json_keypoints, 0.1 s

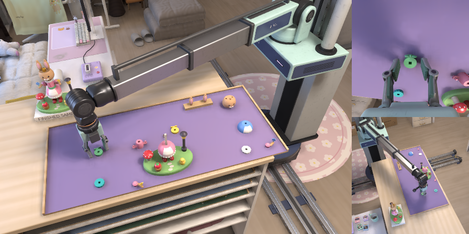R 994 343 868, 0 0 -100, -97 -26 0, 48. Base. Camera 879 1042 1669, -17 -68 -71, -96 29 -4
{"arm": {"points": [994.2, 343.2, 987.7, 1026.8, 351.9, 867.7, 961.6, 334.3, 867.7]}, "base": [0.0, 0.0, 0.000]}

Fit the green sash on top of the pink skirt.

{"arm": {"points": [994.2, 343.2, 984.9, 1026.9, 351.9, 864.9, 961.6, 334.3, 864.9]}}
